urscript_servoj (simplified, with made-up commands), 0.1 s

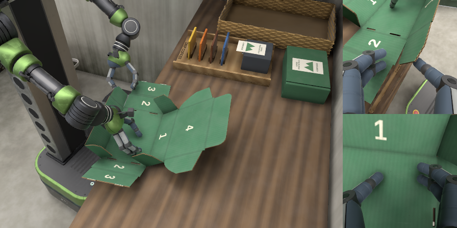R joints 2 -4 75 49 -72 27, 490 -127 844, 56 20 -80, 48 -87 12, 58, tips 0 -38 145, 12 37 146, -12 37 146. L joints 2 -27 84 60 -75 -15, 298 55 852, 62 -56 -55, -75 -63 -19, 46, tips 0 32 145, 12 -31 147, -12 -31 147. Torso joints 813. Base. Camera 933 -601 1687, -36 56 -74, 84 54 0
right: servoj([0.0333, -0.0756, 1.3176, 0.8473, -1.2510, 0.4786])
right: rq_move(138)
right: set_thumb([0.000, -0.038, 0.145])
right: set_index([0.012, 0.037, 0.146])
right: set_middle([-0.012, 0.037, 0.146])
left: servoj([0.0416, -0.4643, 1.4713, 1.0457, -1.3150, -0.2620])
left: rq_move(163)
left: set_thumb([0.000, 0.032, 0.145])
left: set_index([0.012, -0.031, 0.147])
left: set_middle([-0.012, -0.031, 0.147])
set_torso([0.813])
set_base([0.000, 0.000, 0.0000])

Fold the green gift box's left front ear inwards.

right: servoj([0.0111, -0.0749, 1.2912, 0.8254, -1.2164, 0.4821])
right: rq_move(103)
right: set_thumb([0.000, -0.056, 0.146])
left: servoj([-0.0310, -0.4331, 1.4543, 1.0739, -1.2889, -0.1909])
set_torso([0.812])
set_base([0.000, 0.000, 0.0005])
